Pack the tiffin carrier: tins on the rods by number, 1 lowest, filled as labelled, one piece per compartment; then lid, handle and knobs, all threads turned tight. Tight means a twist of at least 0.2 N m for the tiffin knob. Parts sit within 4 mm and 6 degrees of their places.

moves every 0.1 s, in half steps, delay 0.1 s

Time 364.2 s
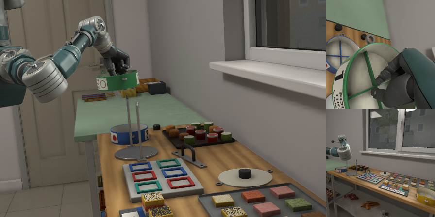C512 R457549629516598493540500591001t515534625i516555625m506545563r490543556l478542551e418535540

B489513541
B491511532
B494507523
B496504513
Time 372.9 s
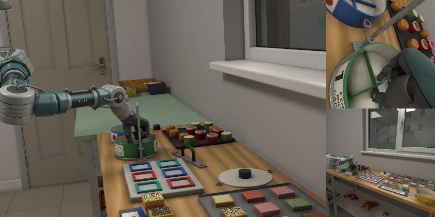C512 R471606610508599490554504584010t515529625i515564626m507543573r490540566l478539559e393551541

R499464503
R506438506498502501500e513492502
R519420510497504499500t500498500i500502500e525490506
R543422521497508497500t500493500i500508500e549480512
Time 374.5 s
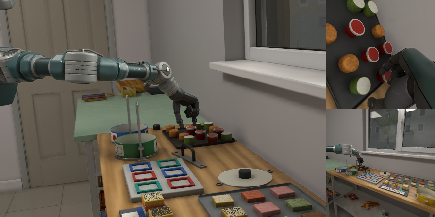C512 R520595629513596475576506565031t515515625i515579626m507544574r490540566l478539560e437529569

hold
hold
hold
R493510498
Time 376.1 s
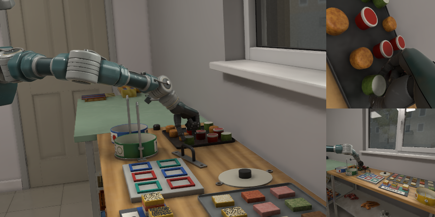C512 R519605628513596476576506565022t515521624i515572626m506544574r490540566l479539559e437530570

Rt501504500i501495499m500500498r500500498l500500499
Rt501504499m500500497r500500497l500500497
Rm500500497
Rt500504499i500496499m500500497r500500497
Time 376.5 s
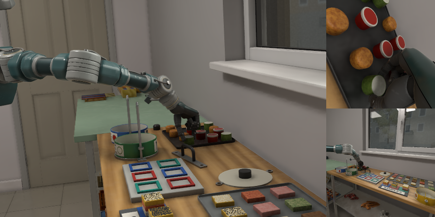C512 R519605628513596476576506565021t515522624i516570625m506544572r490540564l478539558e437530570

Rm500500497r500501498l500501498
Rr500501498
hold
R498488501
R498470501
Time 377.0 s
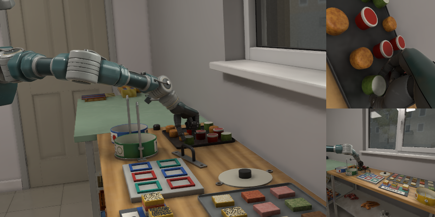C512 R519605628513596476576506565020t515522624i515570625m506544569r490541561l478540555e437530570

R490446497
R477424489500496500500
R455420476498492501500
R431434461500490500500
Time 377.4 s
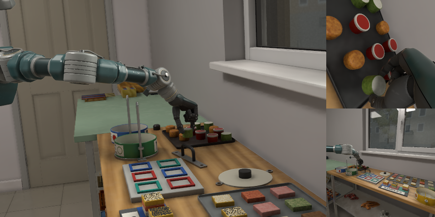C512 R517595627514596476575506565020t515522624i515570625m506544569r490541561l478540555e435530566

R413452452500486500500e427536433
R405462447500484500500e417542434
R403466448500484500500e413542442
R402470446498484501500e409536448
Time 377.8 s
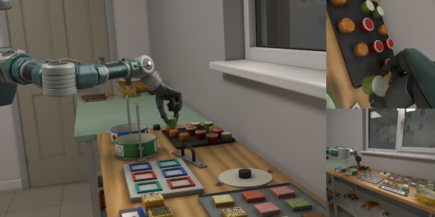C512 R501584617517596477569505572020t515522624i515569625m506544569r490541561l478540555e420537552

R410486449499486503500e412532457
R421514456501488502500e415526464
R442536470501490502500e437520478
R469542485
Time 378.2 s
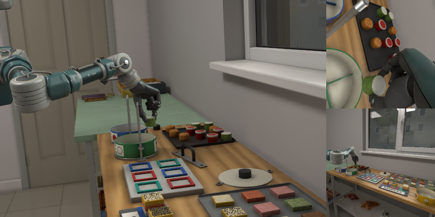C512 R483581607519596478561505579020t515522624i515569625m506544569r490541561l478540555e401544542

R490532497
hold
hold
hold
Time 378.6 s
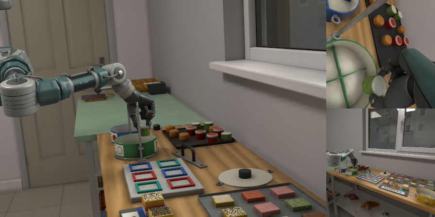C512 R480588604519596479559506580020t515522624i515569625m506544569r490541561l478540555e396545541

R497514503
R497532503
R499544503
R498546501e498506501
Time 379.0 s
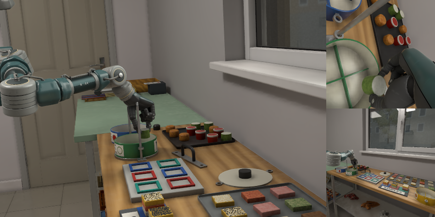C512 R479591605519596479559506580020t515522624i515569625m506544569r490541561l478540555e396545541

R498544501e498508501
R499538503e501508502
R499528503e503508503
R499518503i500498500e500504500
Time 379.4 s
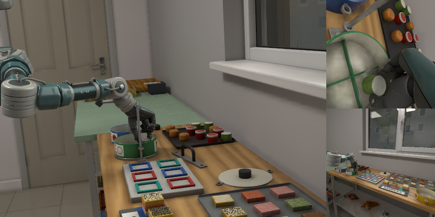C512 R479601605519596479559506580020t515522624i515569625m506544569r490541561l478540555e396546541

Rt500501500i500499500
Rt500499500i500501500
Rt500498500i500501500
Rt500498500i500502500
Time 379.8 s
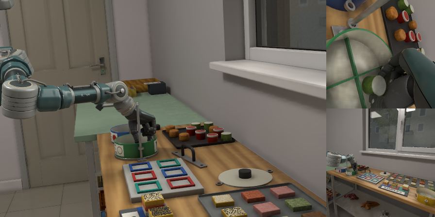C512 R480603605519596479559506580021t515521624i515571625m506544569r490541561l478540555e396547541

Rt500497500i500502500
Ri500502500
Rt500499500i500502500m500500502r500500502l500500501
Rt500499500i500502500m500500503l501499502
Ri500502500m500500504r500499503l501499503
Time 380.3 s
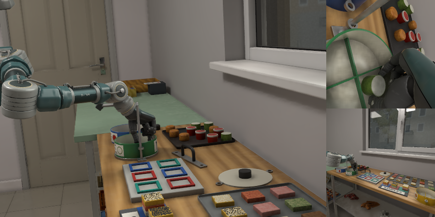C512 R480603605519596479559506580025t515519624i515573625m506544570r490541562l478540556e396547541

Rm500500503r500499503
Ri500501500m500500502r500500502l500500502
Rr500500502
R498496501m500500501l500500501
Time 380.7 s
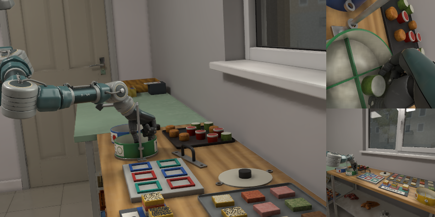C512 R480603605519596479559506580027t515518624i515575625m506543573r490540565l479539559e396547541

R496482501
R499464504t501497500i500503500
R508440516
R518428532503500501500t500497500e536492513
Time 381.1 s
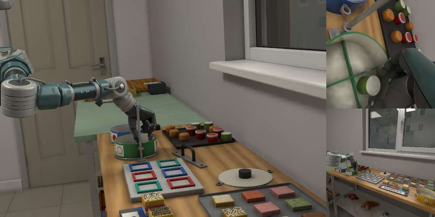C512 R480598605519596479559506580028t515517624i515577625m506543574r490540566l479539559e396546541

R535442557506502504500e564488524
R553466577506502506500e591480540
R561486589506502506500e598470548
R560494591506502506500e593464554
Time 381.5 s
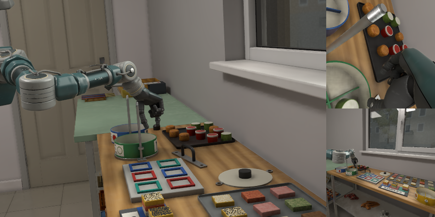C512 R488588618515597482560505580031t515515624i515578625m506543574r490540566l479539559e408543546

R558496592508502506500e590462561
R558496590508500506500
R559496589508500504500
R559496589508502504500
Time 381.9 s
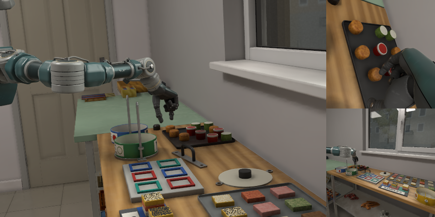C512 R501587637510599488560504580031t515515624i515578625m506543574r490540566l479539559e427535558

R558496590508502506500
R557494588508502506500
R557494588508502506500
R557496588508502504500e550474605
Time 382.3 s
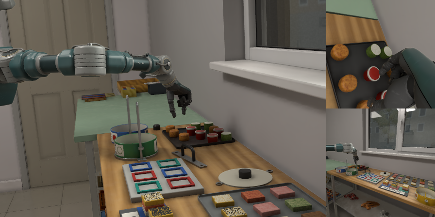C512 R513587657505600493561502579031t515515624i515578625m506543574r490540566l479539559e442526577

R558498590508502504500e544484612
R558500585508502504500e537498614
R547526572508502504500e526518603
R534546554507500502500
